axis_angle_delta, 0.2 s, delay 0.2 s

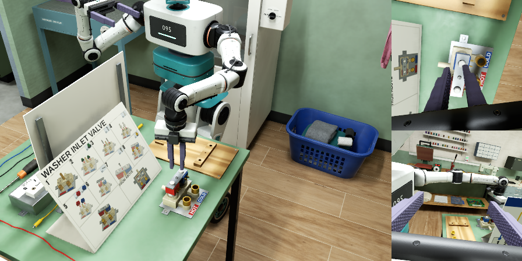R 306 -82 429, -2 99 -12, 100 3 3, 128. L 591 415 119, -1 -1 -100, -48 87 0, 24. Base. Camera 1347 1070 992, -64 -49 -59, -61 79 0

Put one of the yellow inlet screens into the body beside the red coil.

right position: 0.0 0.0 0.0
left position: -5.2 -2.9 -1.0; rotation: -0.06 0.05 1.00 32.8
base: 0.0 0.0 0.0
